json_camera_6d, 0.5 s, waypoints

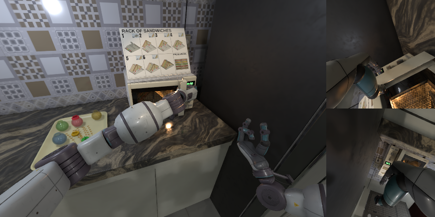R 381 68 546, 8 -98 -17, -39 -18 90, 23, tips 21 28 153, 22 88 155, 8 54 92. L 119 -115 793, -19 -44 88, -98 11 -16, 32, tips 21 -35 152, 30 -87 155, 6 -88 155. Base. Head -1 32. Camera 527, 0 -85 -53
{"right": {"position": [0.381, 0.068, 0.546], "rotation": [0.917, 0.005, 0.399, -0.391, -0.185, 0.902], "gripper": 0.023, "thumb": [0.021, 0.028, 0.153], "index": [0.022, 0.088, 0.155], "middle": [0.008, 0.054, 0.092]}, "left": {"position": [0.119, -0.115, 0.793], "rotation": [0.026, 0.892, 0.451, -0.982, 0.109, -0.158], "gripper": 0.032, "thumb": [0.021, -0.035, 0.152], "index": [0.030, -0.087, 0.155], "middle": [0.006, -0.088, 0.155]}, "base": [0.000, 0.000, 0.000], "head": [-0.024, 0.556]}

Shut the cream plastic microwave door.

{"right": {"position": [0.380, 0.068, 0.545], "rotation": [0.917, 0.003, 0.399, -0.391, -0.184, 0.902], "gripper": 0.024, "thumb": [0.021, 0.027, 0.153], "index": [0.022, 0.088, 0.154], "middle": [0.008, 0.054, 0.093]}, "left": {"position": [0.112, -0.134, 0.824], "rotation": [0.034, 0.889, 0.456, -0.946, 0.176, -0.272], "gripper": 0.017, "thumb": [0.025, -0.073, 0.136], "index": [0.029, -0.063, 0.148], "middle": [0.006, -0.077, 0.152]}, "base": [0.000, 0.000, 0.000], "head": [-0.026, 0.556]}
